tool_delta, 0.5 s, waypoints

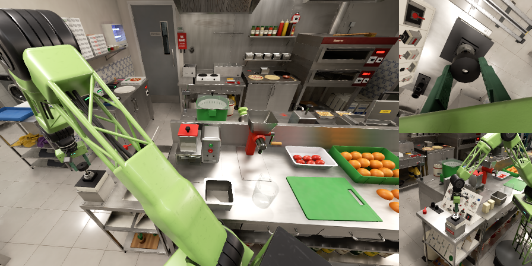R -621 624 531, 1 100 -1, -75 0 -67, 47. Camera 871, 0 60 80, 100 0 0

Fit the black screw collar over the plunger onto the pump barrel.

R500500526500500500491
